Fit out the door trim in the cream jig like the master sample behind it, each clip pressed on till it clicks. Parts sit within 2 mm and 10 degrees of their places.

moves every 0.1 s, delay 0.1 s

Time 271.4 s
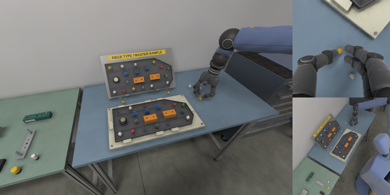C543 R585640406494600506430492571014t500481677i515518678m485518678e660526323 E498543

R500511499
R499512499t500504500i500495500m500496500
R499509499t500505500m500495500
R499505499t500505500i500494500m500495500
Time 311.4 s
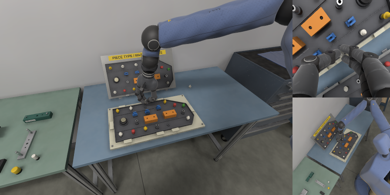C543 R494634386491599506410490543000t500487676i515506677m485511678e603514362 E498543

R499507499500500500500
R499504498
hold
hold
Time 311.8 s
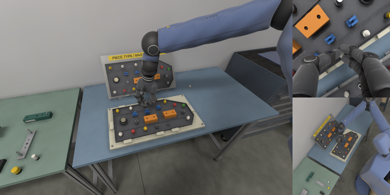C543 R494637385491599505410490543000t500487676i515506677m485511678e603515363 E498543

R499499500
hold
hold
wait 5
R499501499
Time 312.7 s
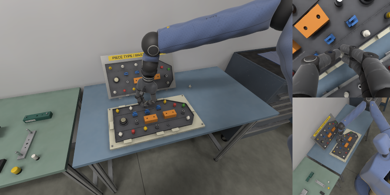C543 R494637386491599506410490543000t500487676i515506677m485511678e603515363 E498543

R499502499
R499502499
R499502499
R499503498
